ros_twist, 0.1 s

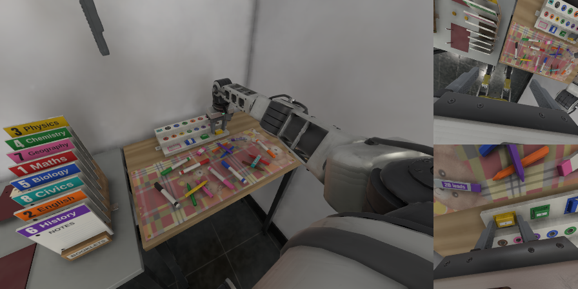R 610 -416 32, 14 -1 -99, 9 100 0, 46. L 433 -11 420, 0 0 -100, 0 -100 0, 110. Base. Head -36 40. Camera 109 -49 459, 62 -45 -64, -58 -81 0

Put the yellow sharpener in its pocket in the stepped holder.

right_twist: {linear: {x: 0.000, y: 0.000, z: 0.000}, angular: {x: 0.00, y: 0.00, z: 0.00}}
right_gripper: {position: 0.049}
left_twist: {linear: {x: 0.000, y: 0.000, z: 0.000}, angular: {x: 0.00, y: 0.00, z: 0.00}}
left_gripper: {position: 0.110}
cmd_vel: {linear: {x: 0.000, y: 0.000}, angular: {z: 0.00}}
head: {pan: 0.00, tilt: 0.00}
